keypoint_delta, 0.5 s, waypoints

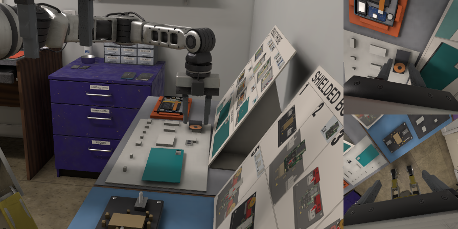R -166 109 617, 0 100 0, -45 0 -89, 110. L 77 367 1011, 0 100 0, 100 0 -5, 44. Base. Camera 394, 1 33 94, 100 -3 0

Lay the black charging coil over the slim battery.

L501506500460501502540501497
